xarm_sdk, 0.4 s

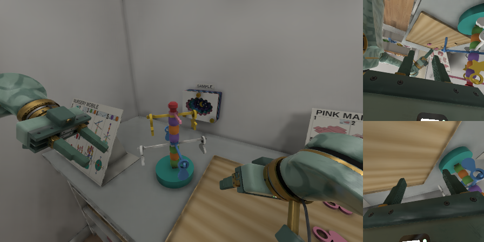R 514 39 133, 37 45 -81, -50 83 23, 82. L 337 340 239, 22 -77 -59, 96 28 -1, 40. Base. Head 31 23. Camera 237 48 418, 79 47 -39, 51 -86 0
right.set_servo_cartesian([514.1, 38.6, 133.2, 164.0, 32.2, -157.6])
right.set_gripper_position(630)
left.set_servo_cartesian([336.9, 339.6, 238.7, -178.8, 53.6, 107.3])
left.set_gripper_position(312)
base.move(0.0, 0.0, 0.0)
head.move(31.0, 23.0)

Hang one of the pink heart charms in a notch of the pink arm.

right.set_servo_cartesian([545.8, -60.3, 108.7, 170.4, 24.2, -165.0])
left.set_servo_cartesian([336.8, 339.5, 238.7, -178.8, 53.6, 107.3])
base.move(-0.1, 0.1, 0.0)
